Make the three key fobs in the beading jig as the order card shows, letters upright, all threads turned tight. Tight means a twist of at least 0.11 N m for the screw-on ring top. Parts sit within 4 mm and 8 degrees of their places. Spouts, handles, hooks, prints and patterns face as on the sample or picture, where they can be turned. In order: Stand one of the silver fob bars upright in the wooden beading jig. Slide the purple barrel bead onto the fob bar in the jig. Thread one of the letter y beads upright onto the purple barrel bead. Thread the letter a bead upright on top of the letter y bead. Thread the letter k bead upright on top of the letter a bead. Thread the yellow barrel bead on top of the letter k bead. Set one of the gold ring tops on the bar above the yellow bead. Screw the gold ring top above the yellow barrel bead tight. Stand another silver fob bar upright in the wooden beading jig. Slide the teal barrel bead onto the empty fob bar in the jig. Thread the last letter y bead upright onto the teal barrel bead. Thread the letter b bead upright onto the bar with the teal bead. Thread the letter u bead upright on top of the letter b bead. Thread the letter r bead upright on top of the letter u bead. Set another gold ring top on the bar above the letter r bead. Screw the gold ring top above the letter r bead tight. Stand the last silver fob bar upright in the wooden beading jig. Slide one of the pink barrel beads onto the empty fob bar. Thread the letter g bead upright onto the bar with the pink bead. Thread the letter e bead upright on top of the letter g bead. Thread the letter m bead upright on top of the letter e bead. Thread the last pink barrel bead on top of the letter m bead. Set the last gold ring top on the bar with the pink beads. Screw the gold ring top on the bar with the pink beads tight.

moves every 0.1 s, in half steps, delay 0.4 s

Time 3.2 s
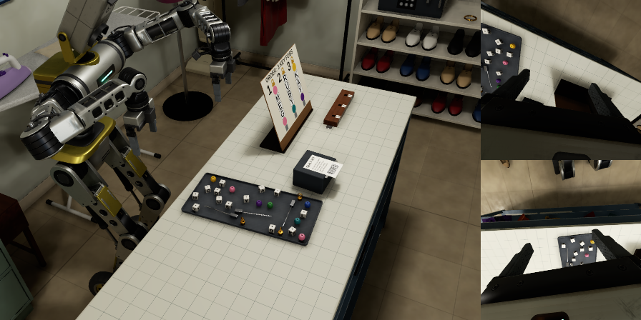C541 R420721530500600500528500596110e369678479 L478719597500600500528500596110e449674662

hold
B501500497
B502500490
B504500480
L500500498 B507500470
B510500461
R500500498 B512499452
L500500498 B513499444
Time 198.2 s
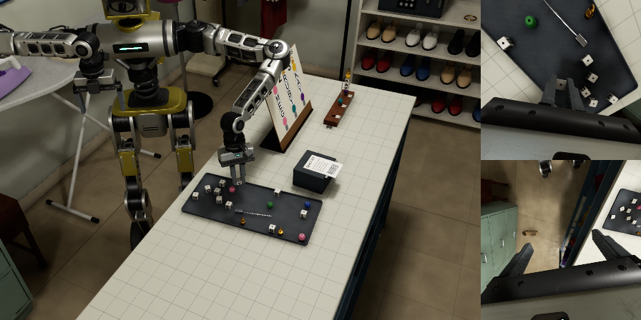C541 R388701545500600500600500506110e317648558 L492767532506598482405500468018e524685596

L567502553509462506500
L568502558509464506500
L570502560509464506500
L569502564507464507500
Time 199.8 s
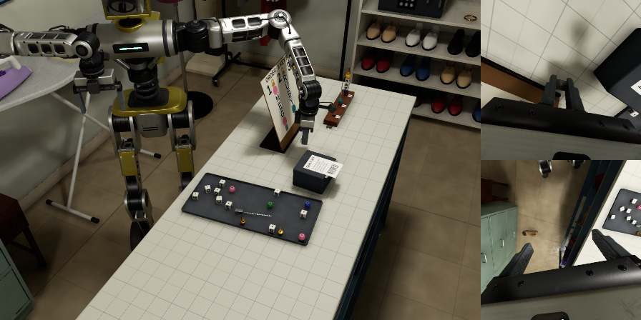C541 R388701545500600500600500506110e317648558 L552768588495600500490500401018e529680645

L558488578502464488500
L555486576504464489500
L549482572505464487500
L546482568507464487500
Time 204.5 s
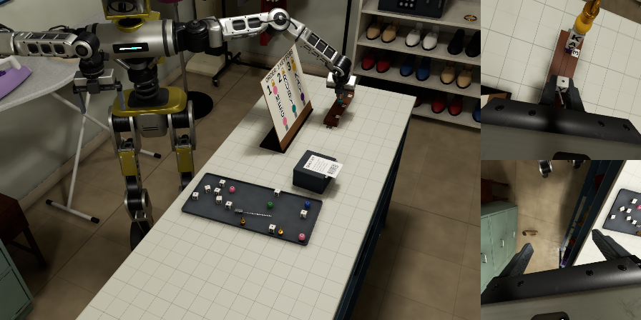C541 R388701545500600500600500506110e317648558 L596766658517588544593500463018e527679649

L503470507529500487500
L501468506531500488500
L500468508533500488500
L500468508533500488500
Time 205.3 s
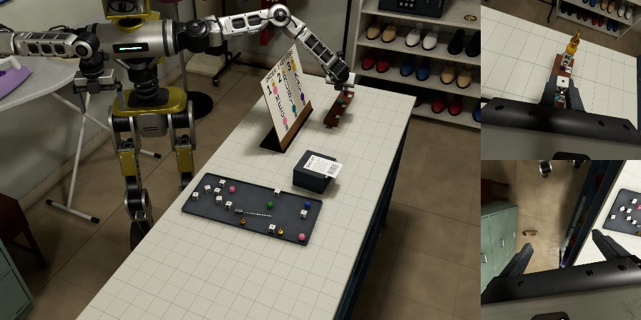C541 R388701545500600500600500506110e317648558 L597755661526570566593500463018e528675646

L500494502507498497500
hold
hold
L499500494
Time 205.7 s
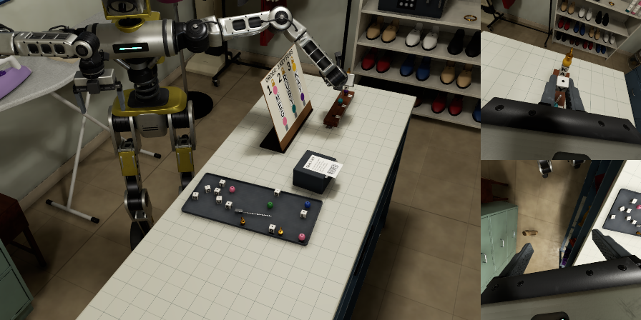C541 R388701545500600500600500506110e317648558 L597749662531553579593500463018e529675643

L497502485
L495504481
L497504483
L500504492
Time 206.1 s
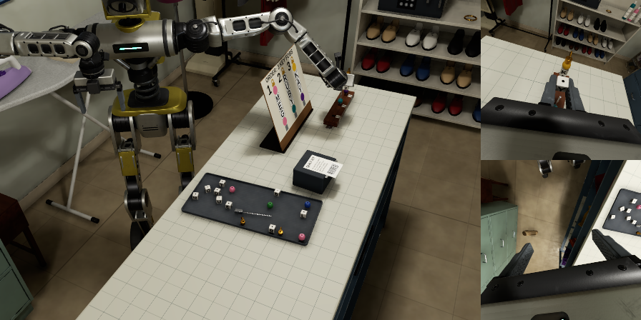C541 R388701545500600500600500506110e317648558 L597749663531550581593500464018e529675642

L500504498
hold
hold
hold
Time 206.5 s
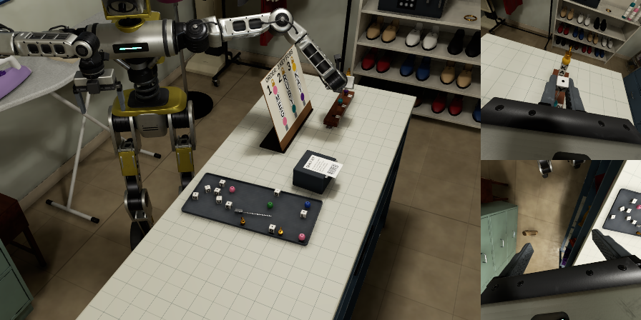C541 R388701545500600500600500506110e317648558 L596749659531550581593500464018e529676640

L500502500
L500506500
L500510500
L500510500
L500508500
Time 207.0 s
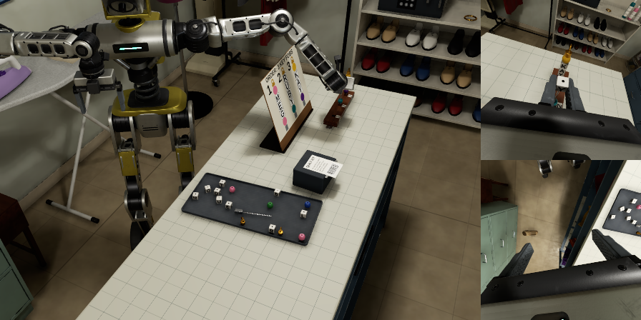C541 R388701545500600500600500506110e317648558 L596750659531550581593500464018e530676640

hold
hold
hold
L500508500
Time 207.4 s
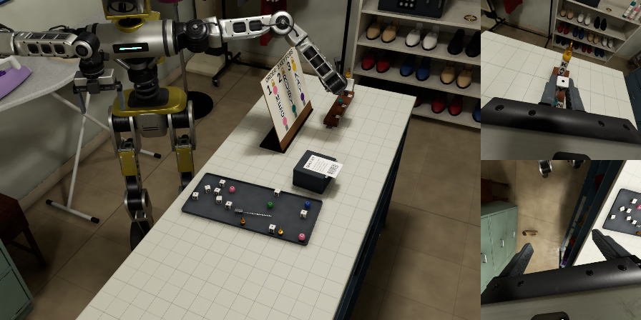C541 R388701545500600500600500506110e317648558 L596752659531550581593500464018e530677639

L500518500
L498534500
L498546500
L500552500
L500550500
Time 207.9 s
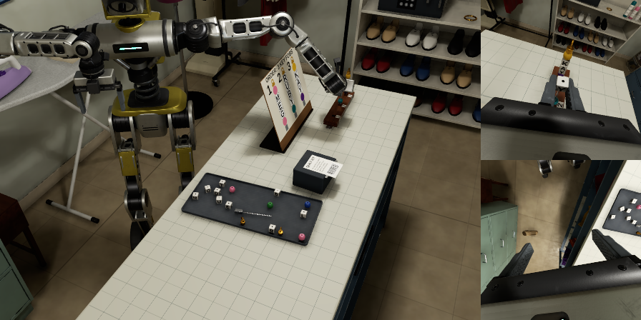C541 R388701545500600500600500506110e317648558 L596753659531550581593500464018e530678638

L500538500
L500524500
L498512500
hold
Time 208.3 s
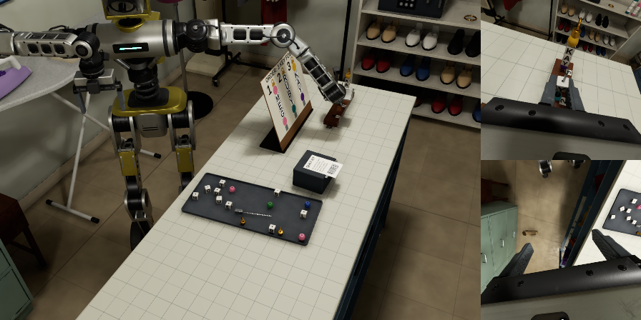C541 R388701545500600500600500506110e317648558 L596763659531550581593500464018e531683631

hold
hold
hold
L500500500500500500512
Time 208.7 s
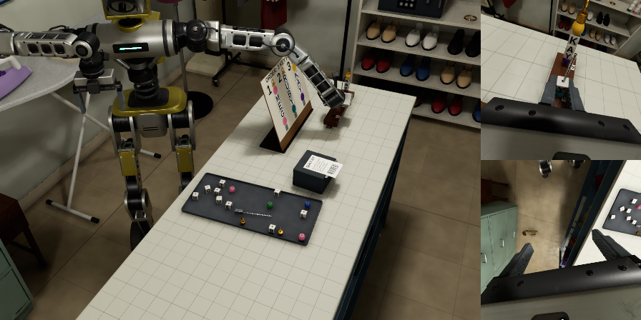C541 R388701545500600500600500506110e317648558 L596768659531550581593500464018e530688626

hold
hold
hold
hold
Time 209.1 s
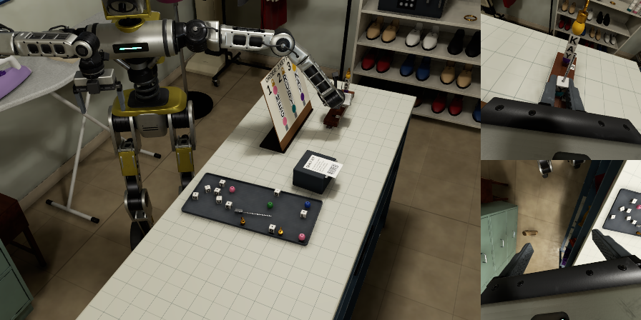C541 R388701545500600500600500506110e317648558 L596768659531550581593500464018e530688626

L498494491
L492484478
L482474456496502501500
L470466433493502503500
L461466417485504505500
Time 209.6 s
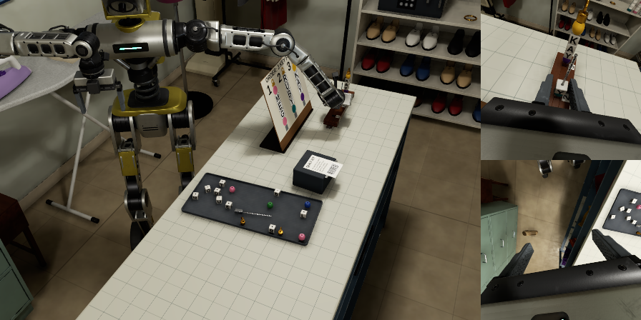C541 R388701545500600500600500506110e317648558 L596768659531550581593500464030e530688626

L456474408478506510500
L455478406475506512500
L451480403475508512500
L451480403475508512500
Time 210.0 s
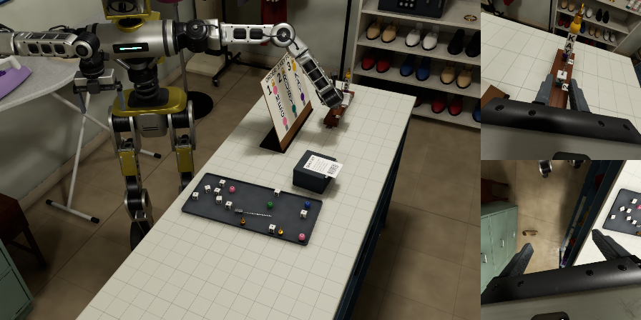C541 R388701545500600500600500506110e317648558 L592762650532553579593500463030e531682631

L451482403477506512500
L451482403479506512500
L449484403480506510500
L449484403482506511500
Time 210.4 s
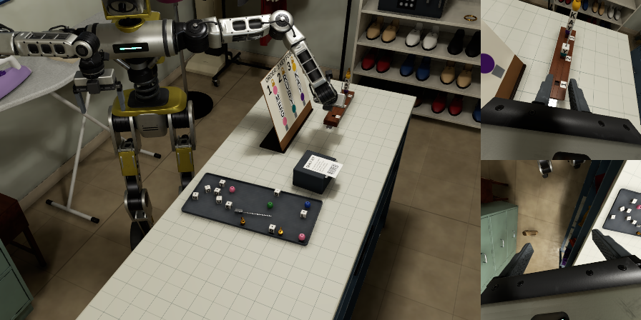C541 R388701545500600500600500506110e317648558 L582757629531568567591500458030e530677639

L449484405484506511500
L449484405484506509500
L447486404486504508500
L447488404488504508500
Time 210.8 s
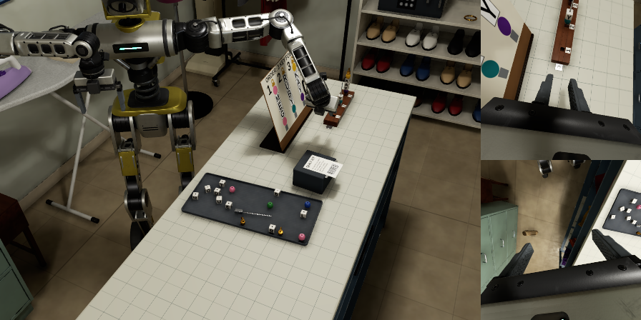C541 R388701545500600500600500506110e317648558 L572753608528580553588500453030e530677638

L447490404489504506500
L448492407491504504500
L446496406493504505500
L444502408493502505500
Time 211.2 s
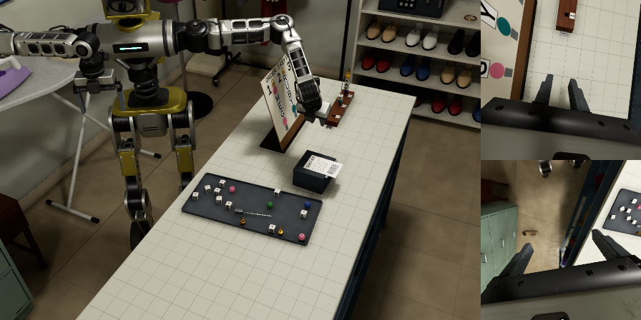C541 R388701545500600500600500506110e317648558 L560749587524587542586500450030e531679631

L444506410
L444514410e478512414
L443524414e470514409
L444536420502498498500
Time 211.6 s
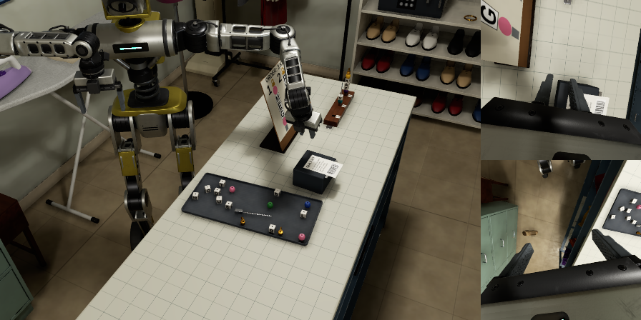C541 R388701545500600500600500506110e317648558 L549748566522591535585500447030e530683618

L446550429505496497500
L450562440507496495500
L456572451507496495500
L468564467505496495500
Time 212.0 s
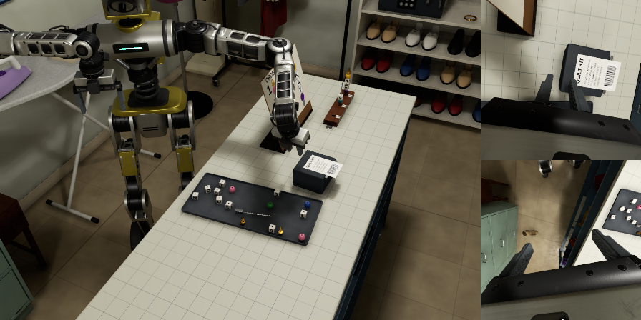C541 R388701545500600500600500506110e317648558 L537750547521592534585500447030e526686599

L479544482503496496500
L489524492
hold
L500502498500500500500
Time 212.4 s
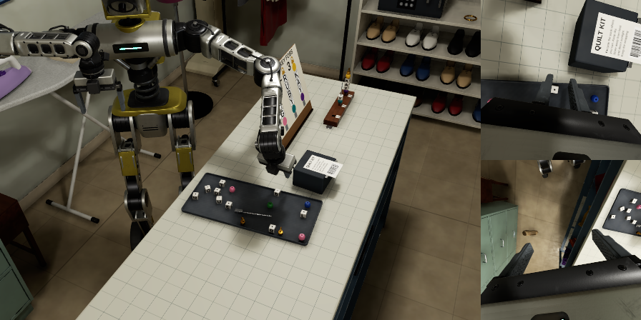C541 R388701545500600500600500506110e317648558 L526763533522589539586501450030e514694581

hold
hold
L500514500
L500528498
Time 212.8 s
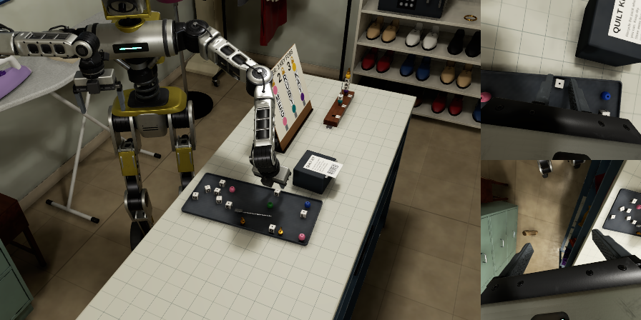C541 R388701545500600500600500506110e317648558 L523770531523588541587500451030e509698577

L500536498
L500530500
L500518500
L502506500
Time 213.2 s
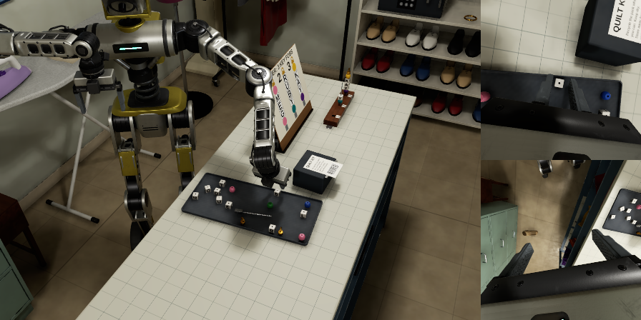C541 R388701545500600500600500506110e317648558 L523771531523588541587500451030e508698576

hold
hold
L500500500500500500480
hold
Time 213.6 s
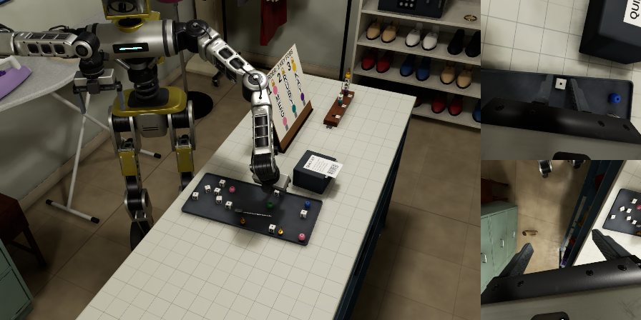C541 R388701545500600500600500506110e317648558 L523777530523588541587500451030e506701575

hold
hold
hold
hold
L500482500500500500504
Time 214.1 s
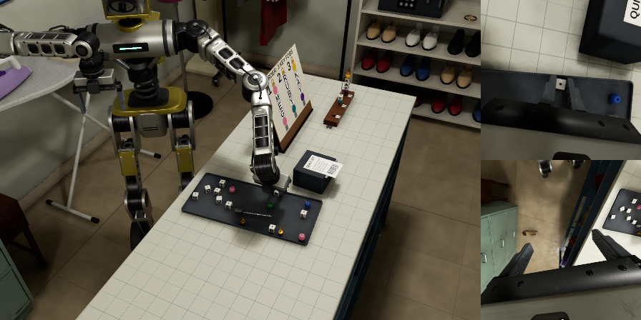C541 R388701545500600500600500506110e317648558 L523777531523588541587500451017e506702575

L502462500
L514436503498506502500
L528418505493512505500
L545412519491514506500
L557418533490516508500
L562432548491516506500
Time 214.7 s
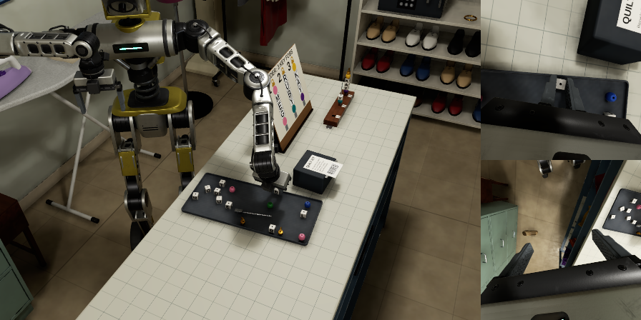C541 R388701545500600500600500506110e317648558 L523773530523588541587500451017e507700576

L561444563493512505500
L561456577495508505500
L559466585497504504500
L556474590
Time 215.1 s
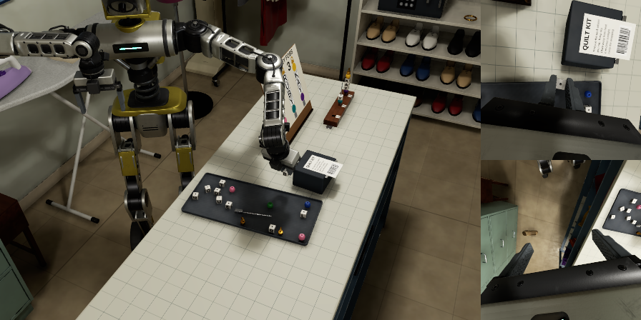C541 R388701545500600500600500506110e317648558 L532755534523592532582500442018e519690587

L552482593500500502500
L551488595500498502500
L551490597500496500500
L549492597502494498500
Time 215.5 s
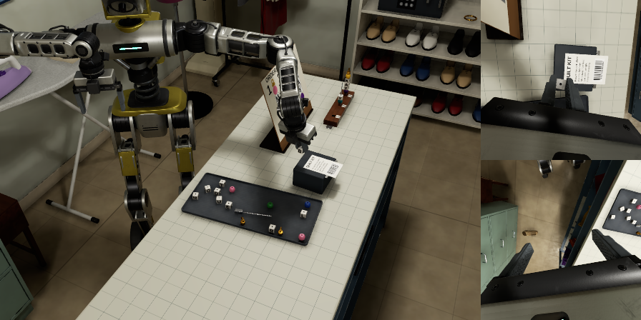C541 R388701545500600500600500506110e317648558 L545745550522594526578500437018e528684607

L548496599502492498500
L548498601502492498500e492486574
L546500600502492498500e489492569
L546502600504492499500
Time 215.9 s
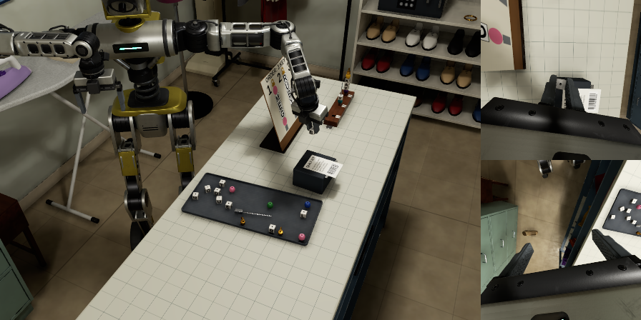C541 R388701545500600500600500506110e317648558 L556742571521594526578500438018e531680627

L546502600505490497500
L546502600505490497500
L546502602505490497500
L544504602505488497500
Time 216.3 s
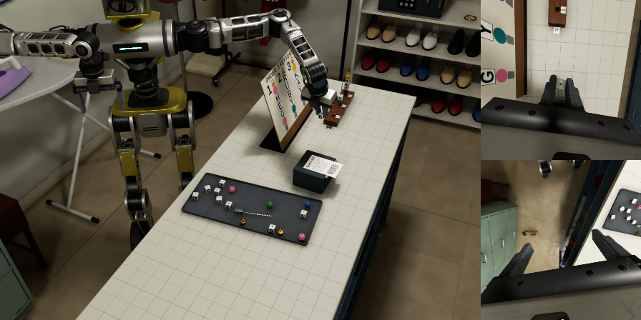C541 R388701545500600500600500506110e317648558 L566741593520594529582500442018e529677643

L544504600505488497500e486494532
L544504600507488497500e487502528
L544506602507488497500
L544504600507488495500
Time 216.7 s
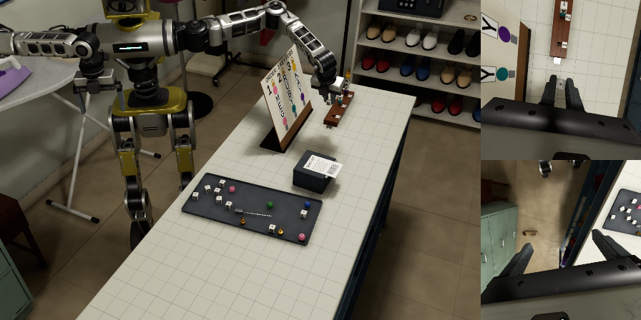C541 R388701545500600500600500506110e317648558 L576742615520592533586500449018e525674654

L541504593507488495500
L531502571505490497500
L520502545502494498500
L510500520
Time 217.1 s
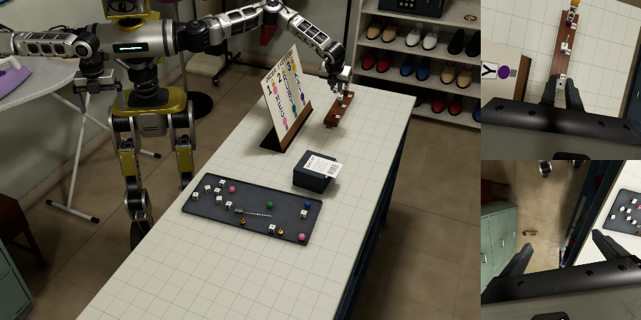C541 R388701545500600500600500506110e317648558 L586743637518590539590501457018e523673660

hold
hold
hold
hold
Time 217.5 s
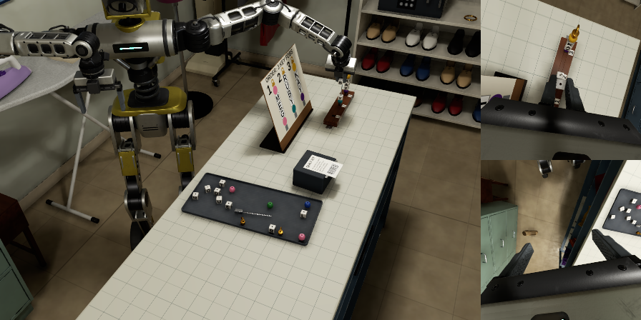C541 R388701545500600500600500506110e317648558 L593744653517589543593500463018e522673660

hold
L506500511
L512502521
L511506516
L505510505
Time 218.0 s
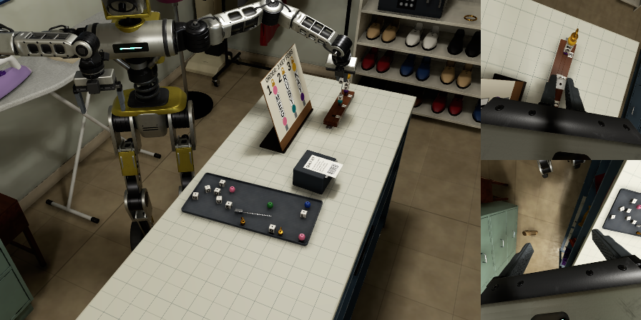C541 R388701545500600500600500506110e317648558 L593744654517588543593500464018e522673660

L500520500e505514497
L500534498
L500554498
L500564500
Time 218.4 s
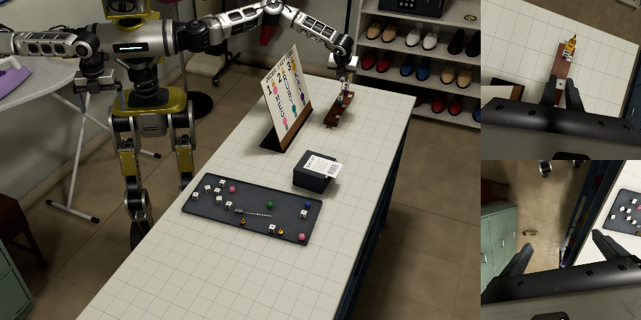C541 R388701545500600500600500506110e317648558 L595744657517588543593500464018e523673660

L500554500
L500534500
L500516500
hold
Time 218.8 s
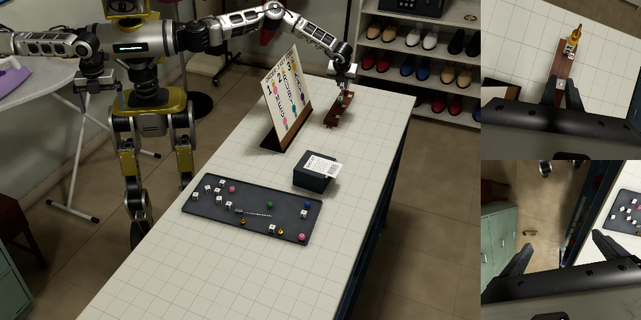C541 R388701545500600500600500506110e317648558 L595754656517588544593500464018e524677658

hold
hold
L498500500502500500513
hold
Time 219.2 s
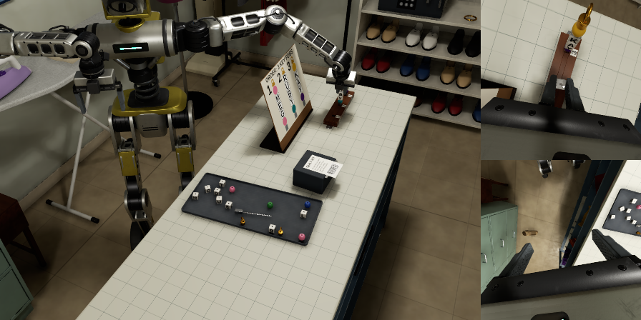C541 R388701545500600500600500506110e317648558 L595760656517588543593500464018e525679655

L500500500500500500500
hold
L497494493
L494486480
L481478460498502500500e498492510
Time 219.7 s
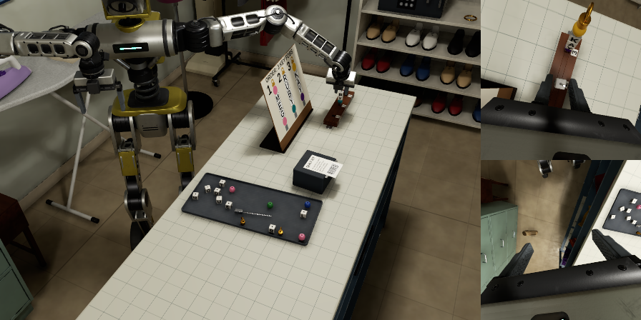C541 R388701545500600500600500506110e317648558 L595760656517588544593500464031e525679655

L465474436496504501500e493488517
L452482420491506504500e493490515
L441498414487510506500e493494515
L436508410486512508496e494498511
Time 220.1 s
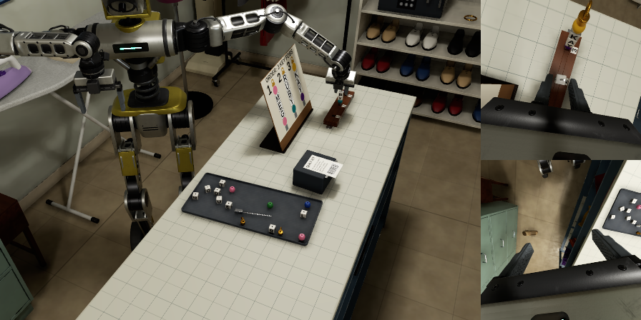C541 R388701545500600500600500506110e317648558 L594758653517588544593500463031e525678655

L434510410486512510500e497504506
L434510408484514509500
L434510408486514508500
L434508410488514508500
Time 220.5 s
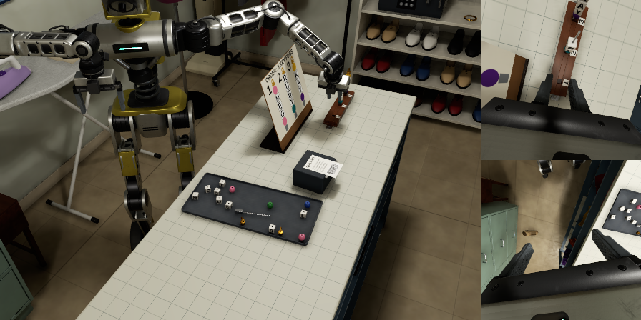C541 R388701545500600500600500506110e317648558 L583756636517592536591500458031e523676659

L433506412488514508500
L433504412491516506500
L431504412493516505500e514512468
L431504414493516505500
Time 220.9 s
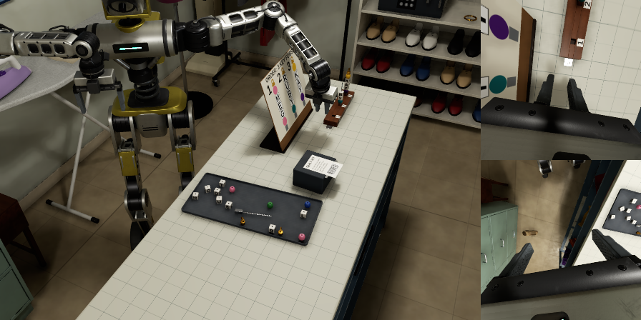C541 R388701545500600500600500506110e317648558 L569758616515596525586500449027e524677658

L433502414495516505500
L430502416497518504500
L428504417497520504500
L430504420498520502500
